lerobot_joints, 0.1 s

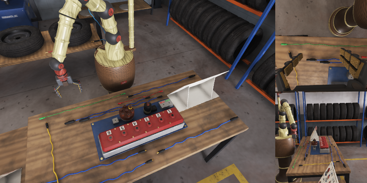R joints 61 12 29 102 0 37 -61, 276 -447 170, 0 0 -100, 0 100 0, 132. Torso joints 272. Base. Camera 1164 -356 1059, -59 30 -75, 45 90 1
{"j1.pos": 61.2, "j2.pos": 12.4, "j3.pos": 28.8, "j4.pos": 102.1, "j5.pos": 0.0, "j6.pos": 36.6, "j7.pos": -61.2, "grip.pos": 100, "t1.pos": 272.1, "forward.pos": 0.0, "left.pos": 0.0, "turn_left.pos": 0.0}

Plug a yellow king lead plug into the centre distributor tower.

{"j1.pos": 61.1, "j2.pos": 12.1, "j3.pos": 28.8, "j4.pos": 102.1, "j5.pos": 0.0, "j6.pos": 36.9, "j7.pos": -61.1, "grip.pos": 100, "t1.pos": 248.5, "forward.pos": 0.0, "left.pos": 0.0, "turn_left.pos": 0.0}
